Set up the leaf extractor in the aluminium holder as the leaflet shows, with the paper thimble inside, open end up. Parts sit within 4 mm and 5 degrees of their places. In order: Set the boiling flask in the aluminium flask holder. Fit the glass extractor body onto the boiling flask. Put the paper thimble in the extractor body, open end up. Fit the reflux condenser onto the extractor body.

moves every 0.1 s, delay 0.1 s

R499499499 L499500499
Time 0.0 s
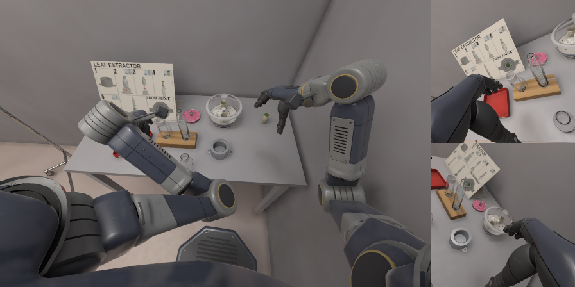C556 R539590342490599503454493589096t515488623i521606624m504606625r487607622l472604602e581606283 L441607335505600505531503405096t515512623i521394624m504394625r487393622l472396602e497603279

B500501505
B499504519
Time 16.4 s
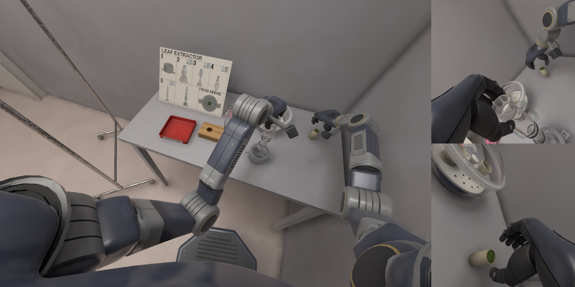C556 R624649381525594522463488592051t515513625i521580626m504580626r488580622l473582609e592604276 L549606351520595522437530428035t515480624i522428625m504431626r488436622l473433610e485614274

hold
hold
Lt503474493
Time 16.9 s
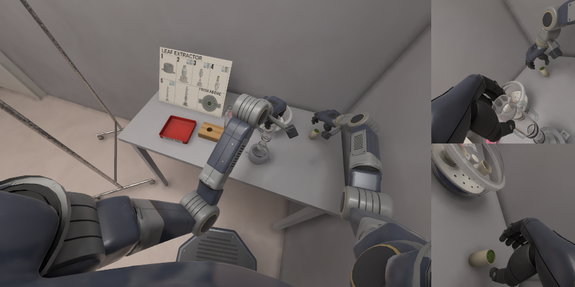C556 R624649381525594522463488592051t515513625i521580626m504580626r488580622l473582609e592604276 L549606351520595522437530428035t515480624i522428625m504431626r488436622l473433610e485614274

hold
hold
L498501499
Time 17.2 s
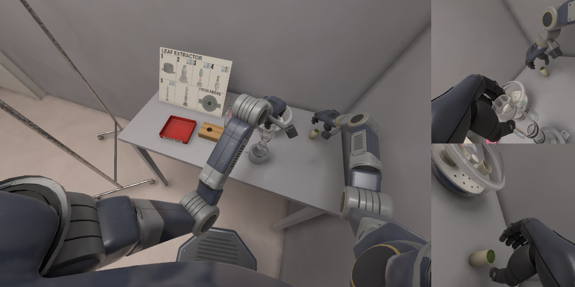C556 R624649381525594522463488592051t515513625i521580626m504580626r488580622l473582609e592604276 L548606351520595522437530428035t515480624i522428625m504431625r488436622l473433610e485614274

L497503500500501500500
L497503501
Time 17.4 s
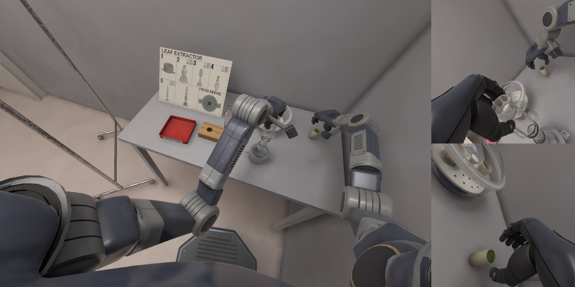C556 R624649381525594522463488592051t515513625i521580626m504580626r488580622l473582609e592604276 L548606351520595522437530429035t515480624i522428625m504431625r488436622l473433610e485614274

L497502500
L498501499
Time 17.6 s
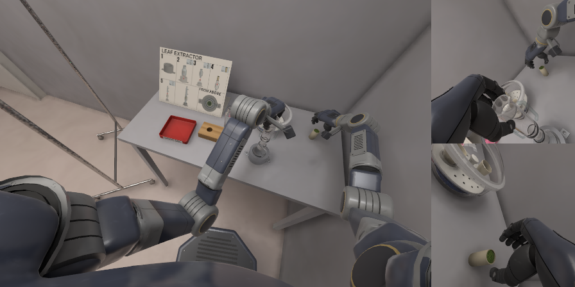C556 R624649381525594522463488592051t515513625i521580626m504580626r488580622l473582609e592604276 L548607351520595522436530429035t515480624i522428625m504431625r488436622l473433610e484615274

hold
hold
